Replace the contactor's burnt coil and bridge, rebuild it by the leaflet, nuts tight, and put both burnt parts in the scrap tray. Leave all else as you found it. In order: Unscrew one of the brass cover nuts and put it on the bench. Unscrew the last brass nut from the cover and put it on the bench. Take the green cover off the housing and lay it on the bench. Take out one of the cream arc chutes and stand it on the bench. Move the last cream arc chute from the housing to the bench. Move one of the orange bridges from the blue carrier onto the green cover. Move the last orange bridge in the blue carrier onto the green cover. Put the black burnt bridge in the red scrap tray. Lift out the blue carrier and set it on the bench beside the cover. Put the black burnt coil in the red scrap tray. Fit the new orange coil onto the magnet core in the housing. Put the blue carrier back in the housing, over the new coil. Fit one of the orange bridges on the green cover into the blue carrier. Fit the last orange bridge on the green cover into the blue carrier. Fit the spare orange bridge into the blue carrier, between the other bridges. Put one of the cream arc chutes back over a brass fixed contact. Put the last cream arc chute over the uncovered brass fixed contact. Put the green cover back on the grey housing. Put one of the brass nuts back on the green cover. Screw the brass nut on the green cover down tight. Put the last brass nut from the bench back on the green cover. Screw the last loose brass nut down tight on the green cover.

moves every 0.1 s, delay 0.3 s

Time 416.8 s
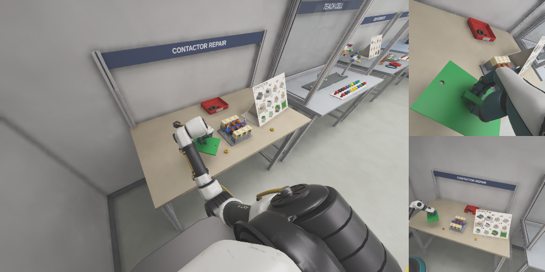C546 R496640374500600500530500595011t515533624i523559626m506559625r490542556l478542551e513629284 E468546

hold
B501497500
B502488499
B505476498
B508464498
B510454497
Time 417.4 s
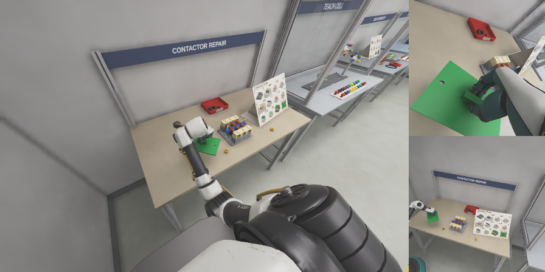C546 R496640374500600500530500595011t515533624i523559626m506559625r490542556l478542551e513629284 E468546

B511447496
B512443496
B512445496
B511449497
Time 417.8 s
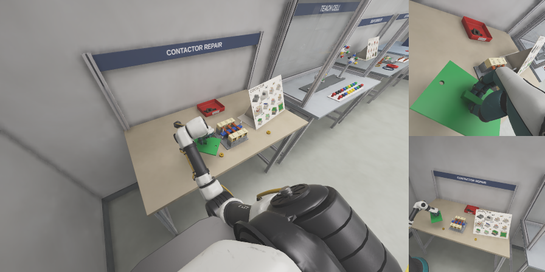C546 R497640375500600500530500595011t515533624i523559626m506559625r490542556l478542551e515630286 E469546

B509457497
B507467498
B505480498
Rt501517494i499491497r499501499
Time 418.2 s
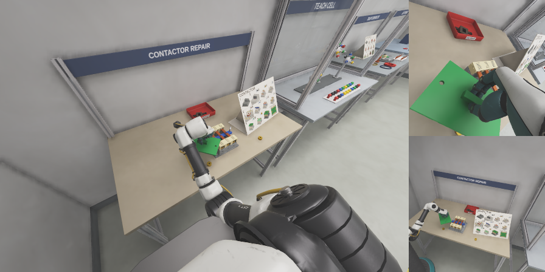C546 R496640373500600500530500595011t515533624i523559626m506559625r490542556l478542551e512629283 E468546

hold
hold
hold
hold
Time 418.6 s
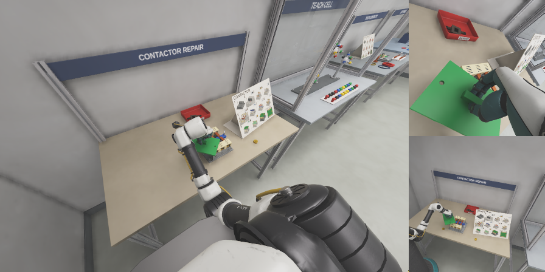C546 R495640373500600500530500595011t515533624i523559626m506559625r490542556l478542551e510629282 E468546

hold
hold
hold
hold
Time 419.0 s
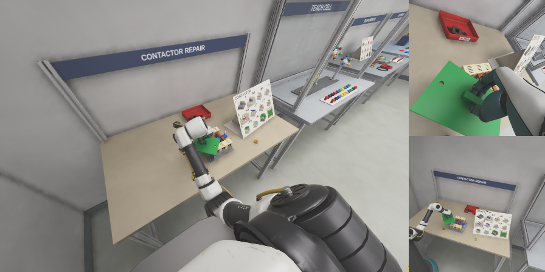C546 R496640374500600500530500595011t515533624i524559626m506559626r490543556l478542551e514629285 E469546

R505497504500493500500
R512497511501485500500
R517497515501481500500
R517496515501480500500
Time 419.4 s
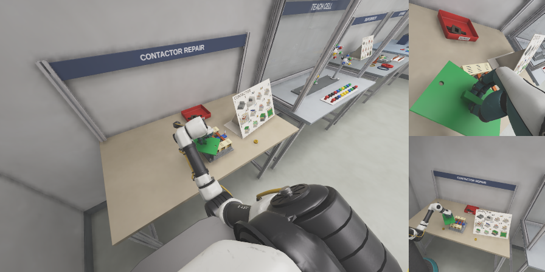C546 R496640374500600500530500595011t515533624i524559626m506559626r490543556l478542551e513629284 E468546

R516495515500480500500
R514496514500480500500
R514496514501480500500
R515496514501480500500
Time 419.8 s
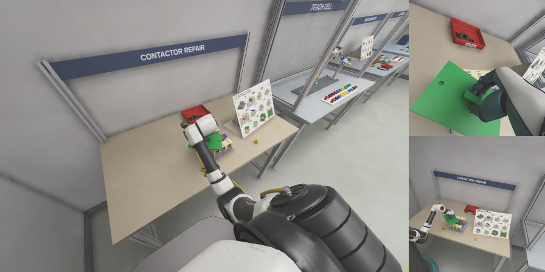C546 R502640379500600501507499600011t515533624i524559626m506559626r490543556l478542551e525630289 E468546

R515495515501481501500
R515496515501481501500
R515496514501481501500
R514497513501482500500
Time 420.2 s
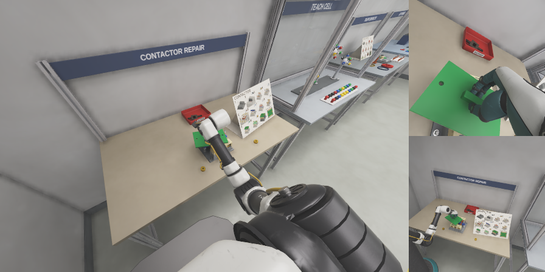C546 R508639386500600501479499598011t515533624i524559626m506559626r490543556l478542551e541627296 E468546

R510499510500486500500
R506503506500491500500
R503502502
hold
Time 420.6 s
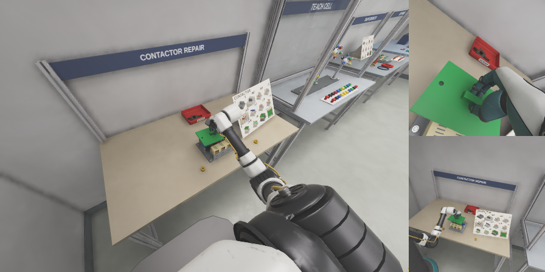C546 R513639392499600502454498589011t515533624i524559626m506559626r490543556l478542551e555620301 E468546

hold
hold
R500497499501501501500
R500498499502502501500
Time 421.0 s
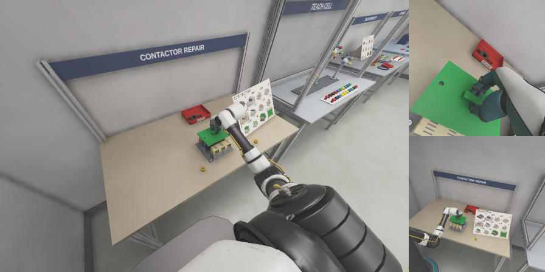C546 R515641394499600501447499585011t515533624i524559626m506559626r490543556l478542551e558618303 E468546

hold
hold
hold
R499499499
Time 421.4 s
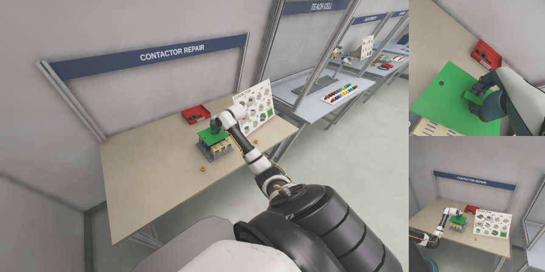C546 R516641394498600503449497586011t515533624i524559626m506559626r490543556l478542551e559618302 E468546

R499501499
R500503499
R500504499t503517495m499491496
R500505498
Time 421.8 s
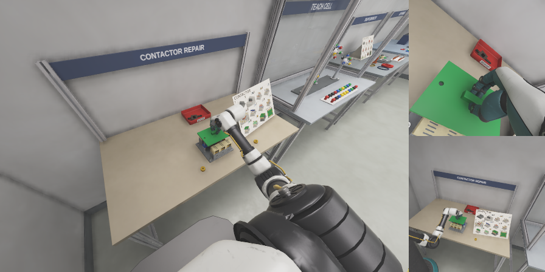C546 R515641394498600503449497586011t515533624i524559626m506559626r490543556l478542551e559618302 E468546

R499504498
R499502498
hold
hold
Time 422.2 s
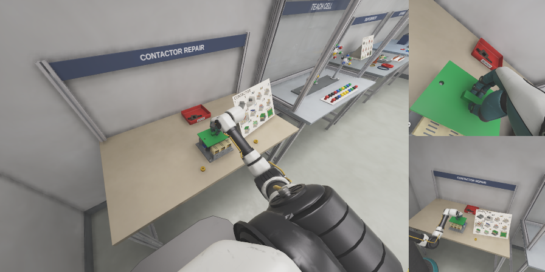C546 R516644394498600503449497586011t515533624i524559626m506559626r490543556l478542551e558619301 E468546

hold
R500503499
R500508499
R500510498
R499507498
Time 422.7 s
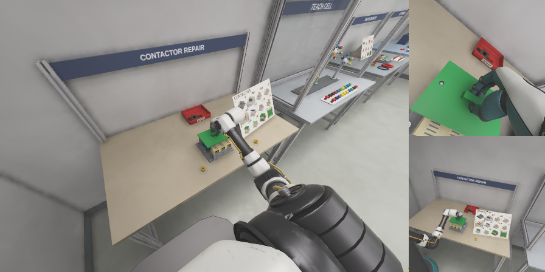C546 R515645394498600503449497586011t515533624i524559626m506559626r490543556l478542551e558619301 E468546

R499503499
hold
R500497499
hold
